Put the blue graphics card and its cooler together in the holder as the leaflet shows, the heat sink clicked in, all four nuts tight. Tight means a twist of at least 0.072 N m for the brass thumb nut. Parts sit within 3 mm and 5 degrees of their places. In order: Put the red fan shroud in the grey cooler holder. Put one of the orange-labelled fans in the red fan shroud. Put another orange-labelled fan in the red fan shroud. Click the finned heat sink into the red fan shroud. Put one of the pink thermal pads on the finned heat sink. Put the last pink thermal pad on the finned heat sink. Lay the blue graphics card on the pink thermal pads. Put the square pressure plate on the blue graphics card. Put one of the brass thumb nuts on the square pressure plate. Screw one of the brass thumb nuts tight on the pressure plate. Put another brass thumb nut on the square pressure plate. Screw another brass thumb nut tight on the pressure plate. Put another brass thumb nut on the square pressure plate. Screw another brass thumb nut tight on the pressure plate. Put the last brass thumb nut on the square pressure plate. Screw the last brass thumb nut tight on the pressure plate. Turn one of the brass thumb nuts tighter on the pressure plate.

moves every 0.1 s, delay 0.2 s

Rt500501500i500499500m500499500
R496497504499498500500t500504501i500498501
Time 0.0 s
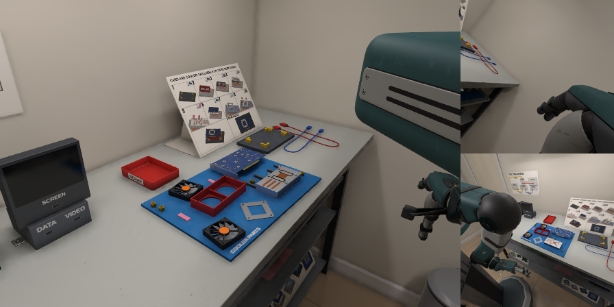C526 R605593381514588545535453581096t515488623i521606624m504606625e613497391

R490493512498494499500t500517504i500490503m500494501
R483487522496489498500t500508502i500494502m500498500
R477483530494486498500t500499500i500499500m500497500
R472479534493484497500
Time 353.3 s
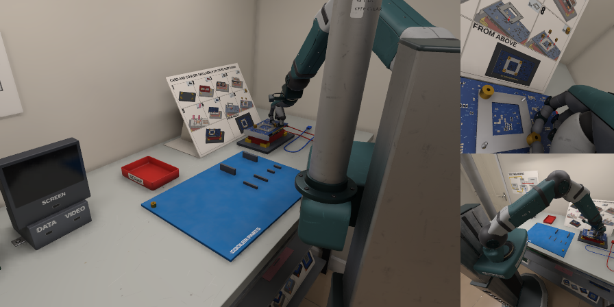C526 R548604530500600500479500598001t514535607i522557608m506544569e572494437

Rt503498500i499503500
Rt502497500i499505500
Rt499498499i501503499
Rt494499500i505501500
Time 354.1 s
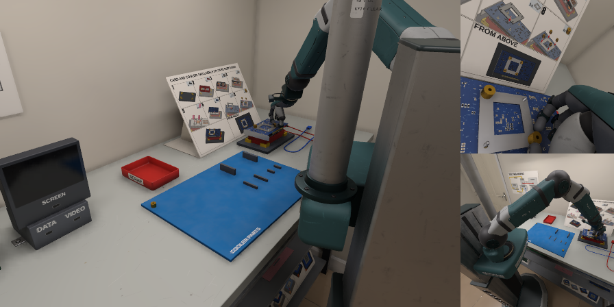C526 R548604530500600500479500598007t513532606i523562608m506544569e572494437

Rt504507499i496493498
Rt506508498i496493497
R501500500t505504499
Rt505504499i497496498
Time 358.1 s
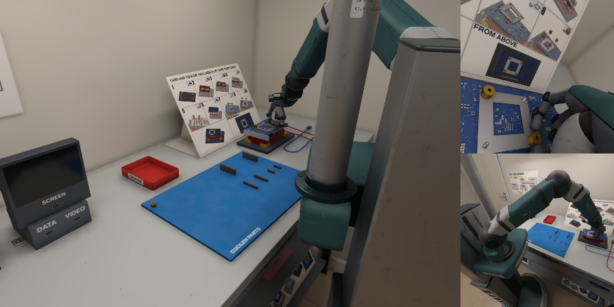C526 R548604530500600500479500598005t509532606i527560608m506544569e572494437

Rt506506499
hold
Ri496496498
Rt505503498
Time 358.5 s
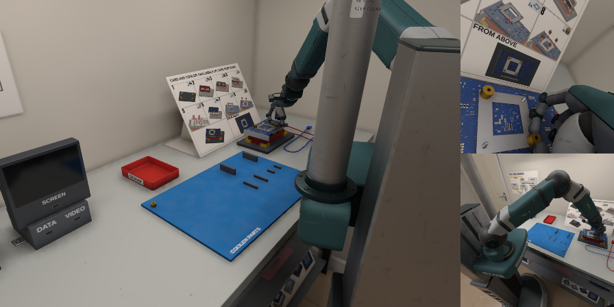C526 R548604530500600500479500598000t509538606i526555608m506544569e572494437

Rt506503498i496496497
Rt507503498i496496497
Rt507504497
Ri497495497
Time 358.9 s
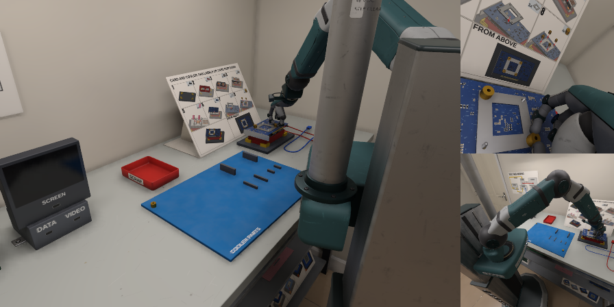C526 R548604530500600500479500598000t511536607i524557609m506544569e572494437

Rt505505497
R499501500t503499500i498500500
Rt503498500i499503500
Rt503497500i499505500
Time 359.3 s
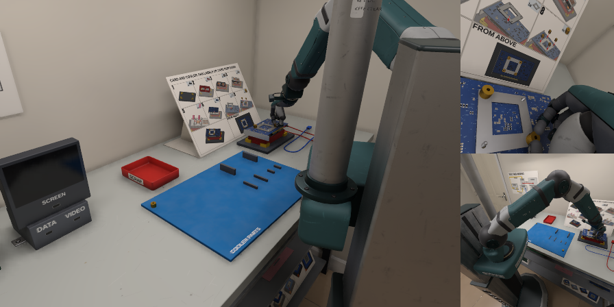C526 R548604530500600500479500598002t516535606i519558609m506544569e572494437

Rt501498499i501504499
Rt496499500i505502500
R501499500t491501500i508498500
R501499500t489502500i509496500
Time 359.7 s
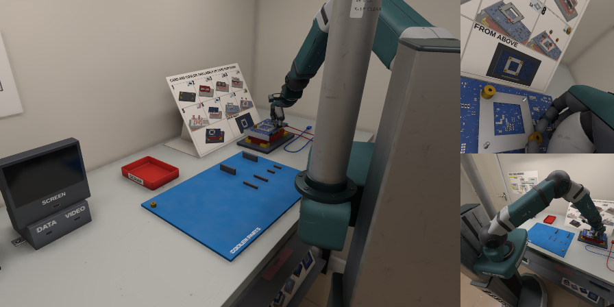C526 R548604530500600500479500598007t519532606i518562608m506544569e572494437

Rt492503500i506495499
R501500500t498504500i501495499
Rt503507499i497493498
Rt505508498i495493498
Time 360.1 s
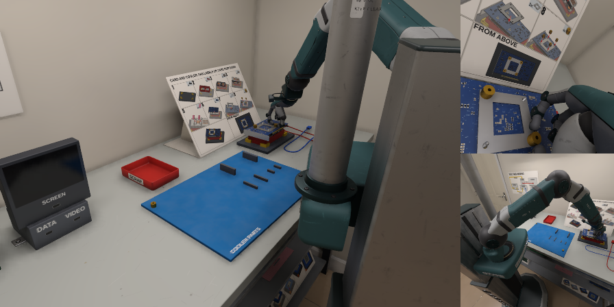C526 R548604530500600500479500598004t508533606i528559608m506544569e572494437

Rt505505499
Rt505503499
hold
Rt505503498i496496497
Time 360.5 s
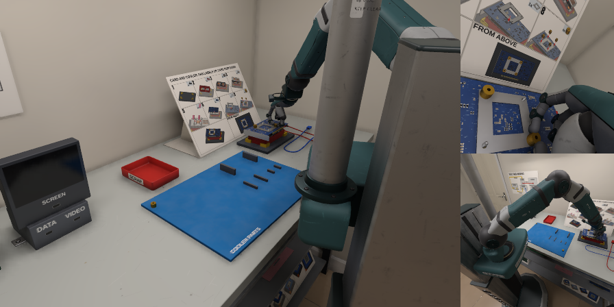C526 R548604530500600500479500598000t509538606i526556608m506544569e572494437

Rt506503498
Rt506503498i495496497
Rt507504497
Ri497495497
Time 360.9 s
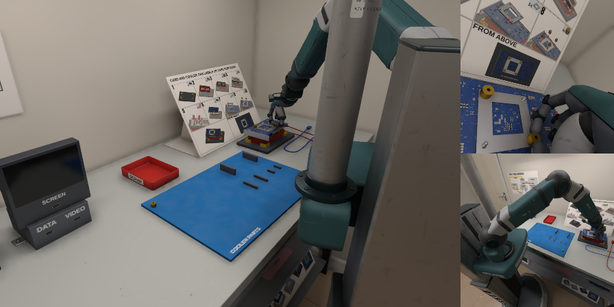C526 R548604530500600500479500598000t512536607i523557609m506544569e572494437

R499500499t505505497
Rt503499500i499501500
Rt502497500i499504500
Ri500504500
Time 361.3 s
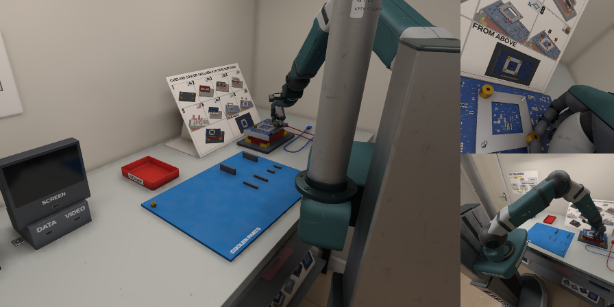C526 R548604530500600500479500598002t517534606i518558608m506544569e572494437

Rt498498499i503503499
Rt492500500i507500500
Rt489502500i509497500
R501500501t490502500i508496500
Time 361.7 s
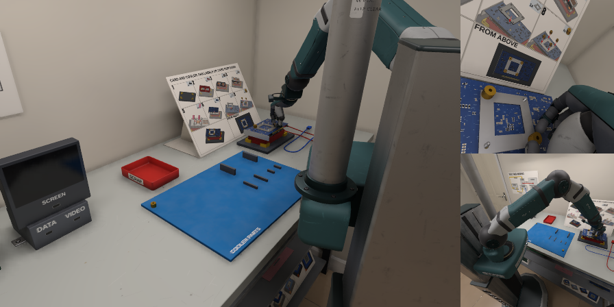C526 R548604530500600500479500598007t518532606i519562608m506544569e572494437

Rt496504500i503495499
R501500500t502506499i499494498
Rt505508499i496492498
Rt506505499i496494498
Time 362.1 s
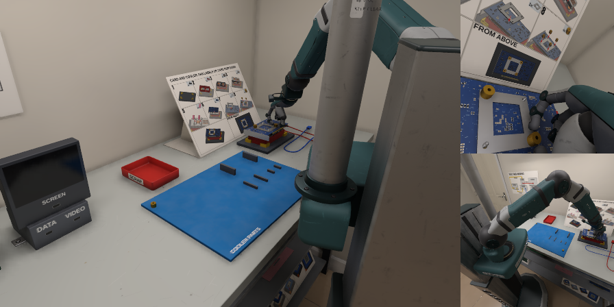C526 R548604530500600500479500598003t507534606i528558608m506544569e572494437

hold
Ri496496497
Rt505503498i496496497
Rt506503498i496496497
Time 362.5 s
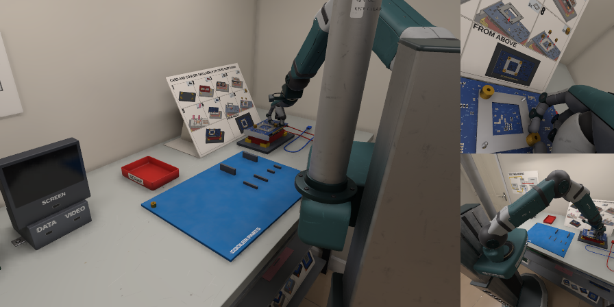C526 R548604530500600500479500598000t510537607i526556608m506544569e572494437

Rt507504497i496495497
Ri496495497
Rt506505497
Ri498495497
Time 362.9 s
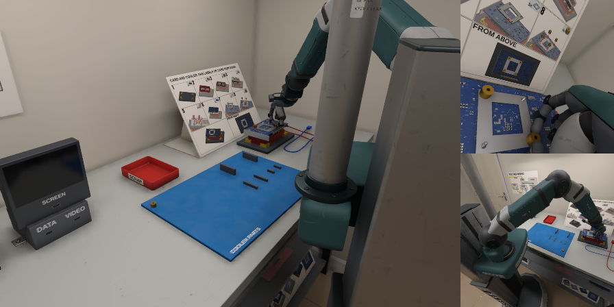C526 R548604530500600500479500598001t514535607i523557609m506544569e572494437

R500500500t502499500i498500499
Rt502498500i499503500
Rt501497500i499505500
R500500500t499498500i501504500
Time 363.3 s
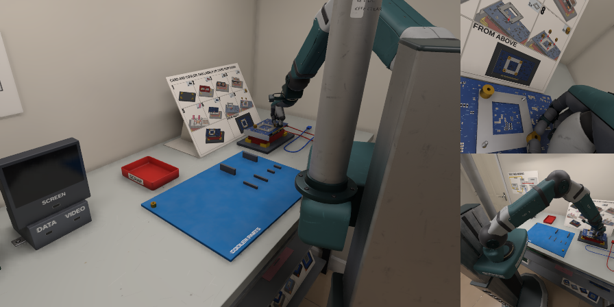C526 R548604530500600500479500598002t518534606i518558608m506544569e572494437

Rt494499500i505501500
Rt490501500i509498500
Rt489502500i509496500
Rt493503500i505495499
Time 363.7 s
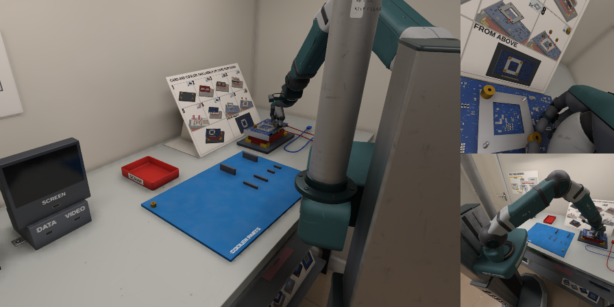C526 R548604530500600500479500598007t517532606i520563608m506544569e572494437

Rt499505500i500494499
Rt504507499i496493498
Rt506507498i496493498
R501500500t505504499i497495498
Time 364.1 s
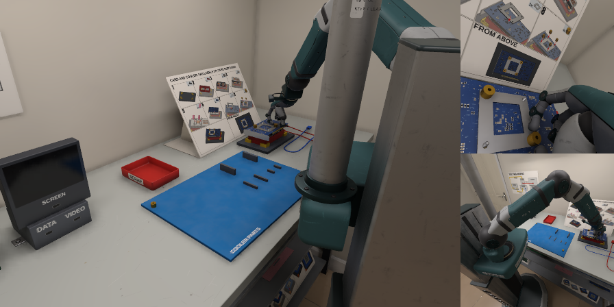C526 R548604530500600500479500598001t507535606i528557608m506544569e572494437

Rt505503499
Rt505503498i496496497
Rt506503498
Rt506503497i495496497
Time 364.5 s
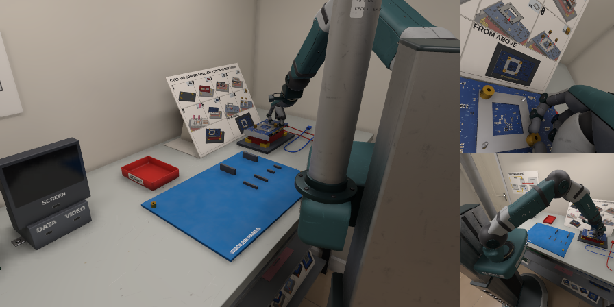C526 R548604530500600500479500598000t510537607i526556608m506544569e572494437

Rt506504497
Rt506504497i497495497
Ri498495497
Rt504505498
